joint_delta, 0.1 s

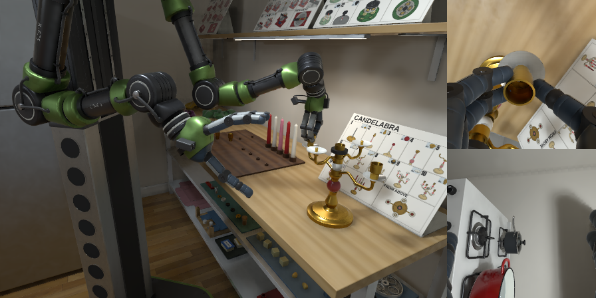R joints 10 -36 141 0 -63 0, 436 -286 343, 97 -18 -14, 14 -2 99, 126, tips 0 -75 146, 12 74 147, -12 74 147. L joints -9 14 98 -36 -97 -118, 566 205 234, -1 -4 -100, 46 89 -4, 17, tips 0 18 144, 12 -16 146, -12 -17 146. Torso joints 816. Base. Camera 504 -754 535, -23 90 -36, 97 25 0

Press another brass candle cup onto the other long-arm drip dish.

R499502500499498501500t500500500i500500500m500500500 L501497490502509506485t500480492i500518493m500519492 B500500500
